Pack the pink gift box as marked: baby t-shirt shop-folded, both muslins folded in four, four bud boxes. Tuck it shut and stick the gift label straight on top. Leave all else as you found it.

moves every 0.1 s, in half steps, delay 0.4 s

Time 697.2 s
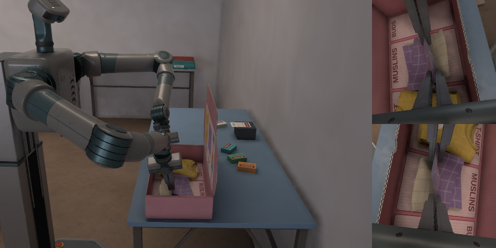C520 R494684549516592535598482503003e455593450 L491680572518589458402519498008e474575672

R496414502499500514500 L502418501501500516500
R493414502500500513500 L497416500500500513500
R492416501500500510500 L493416499498500509500
R489416501499500507500 L489416501499502507500
R484416501 L483418502
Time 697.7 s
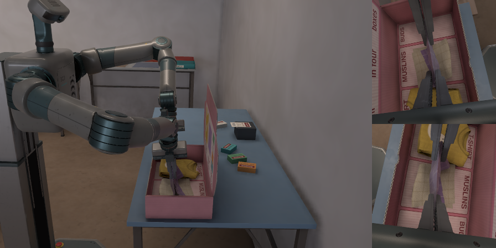C520 R495670549508593535600491502003e457583451 L494665572509590458400509498008e473558671

R482416501499500504500 L482418501e483460515
R479418501 L477420500500500503500e483458512
R477420500499500504500 L477418500500500503500e481458511
R477420500502500504500 L477418500e481462511
R479422501506500502500 L480418500505500504500e483458502
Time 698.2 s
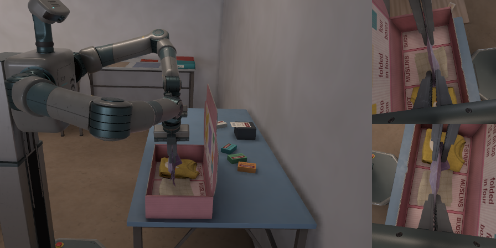C520 R494653549502594534600497502003e457574450 L493648572503591458400502498008e470550674

R480424502510500503500 L482418501510500503500e484450488
R482428504514500501500 L482418501514500501500e484444478
R482432504514500501500 L483418499516500499500e484442475
R485436503514500501500 L483424499514500501500e485448473
R485444503513500500500 L486432499513500500500
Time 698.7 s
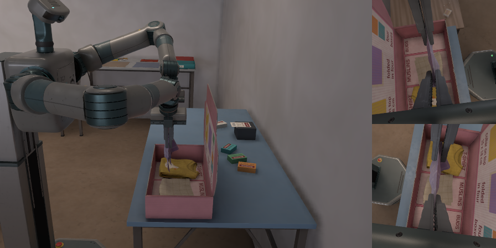C520 R490636549500594535600500502003e454566448 L489631572501591459400501498008e465540676

R489458504510500500500 L489450501510500500500
R492472504507500501500 L492464501507500501500
R495484504
L496490502
hold
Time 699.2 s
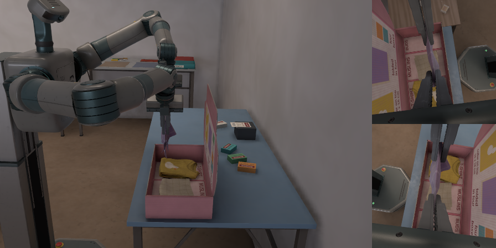C520 R487622549499590544600500502003e450563444 L486615572501595468400500498008e462528672

hold
hold
hold
R497496500500500500510
R497494500500500500535
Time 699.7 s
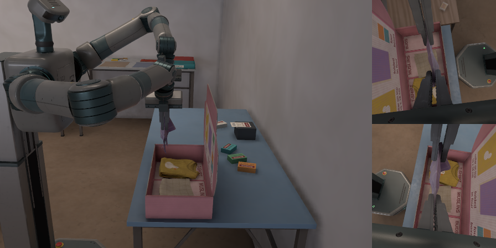C520 R486619550499588547600500502003e448562442 L485611572500596471400500498008e460525670

R497490498
R498488496503500500510
R497490490513500500500
R499494484523500500500
R498502476533498500500e451548449
R497506468537498501504
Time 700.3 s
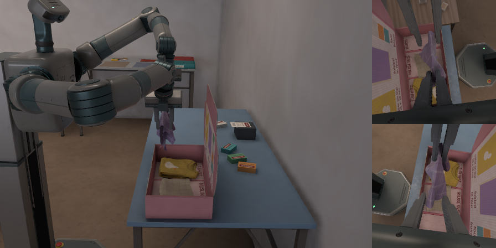C520 R486618549499588547600500502042e448562442 L485611572500596471400500498008e460525670

R498510460540500501500
R497514458540500501503
R499516459540500501500
R499520462538500499500
R500520467538500499500
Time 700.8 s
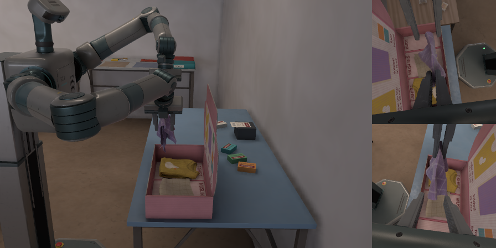C520 R486618545498578563600500503046e441569434 L485611572500596471400500498008e460525670

R499524472537500501497
R498528476539500502500
R499532479540502501497
R498538480540502501500
R498544480540502501500
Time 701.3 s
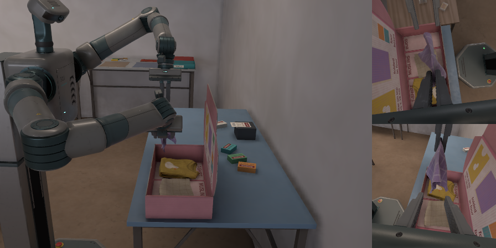C520 R487622536498558582600500503049e426582424 L485611571500596471400500498008e460525670

R498548483538500499500
R499552484537500501497
R500550487534500501500
R500546490530500500500
R498534493523500500500e502542514
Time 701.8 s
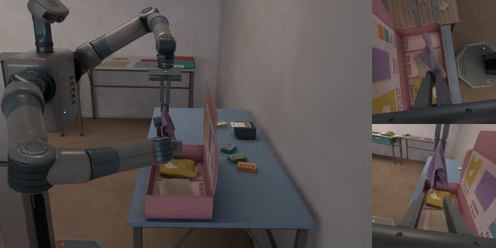C520 R486630531498532595600500502044e418595421 L485611571500596471400500498008e460525670

R497522498516500499500
R497510500
hold
hold
hold
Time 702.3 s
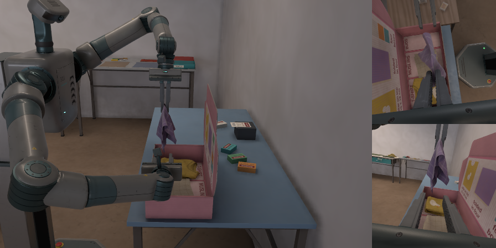C520 R487640529497511599600500503041e416608423 L485611571500596471400500498008e460525670

hold
hold
R498498503
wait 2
R495494506503500500497 L498494503497500500500
R495490509507500501494 L499490504493500499500
R492480514513500500500 L498482509488500499500
R490470520520500500495 L499472512483500499500
R486460527526500500500 L496464515476500499500
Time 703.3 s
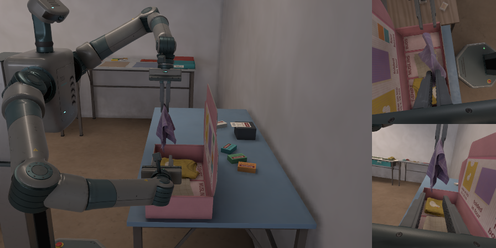C520 R487641529498509600600500502041e416609424 L485611571500596471400500498008e460525670

R484456531530500500496 L496458515473500499500
R485454529530500500500 L496458515473500499500
R486458525528500499500 L497460513476500499500
R488468519523500500500 L497470510480500500500
R492476514516500499500 L497480508487500500500
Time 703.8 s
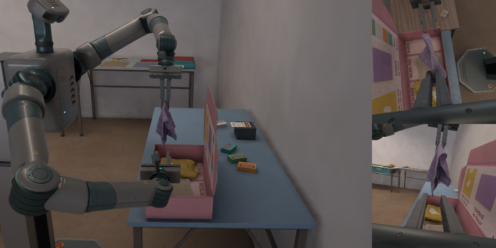C520 R485637531497499600600500503030e416612424 L485607573501593463400500498008e459527677

L499488504
R496492505504500501500
L499496502
hold
L498498503498500499500
